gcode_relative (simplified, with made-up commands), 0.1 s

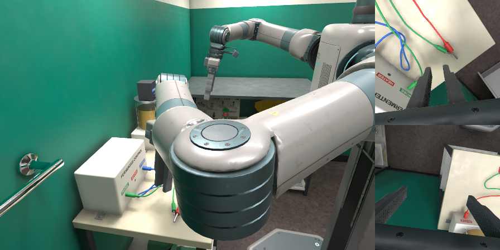R 514 -282 182, 17 1 -99, -5 100 0, 128. L 544 292 92, 10 16 -98, -85 52 0, 25. Camera 350 751 490, 23 -88 -41, -97 -24 -3

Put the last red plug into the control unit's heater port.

T2 G91 G1 X-6.2 Y-1.2 Z0.3 A-0.4 B0.4 C3.9 S24.6
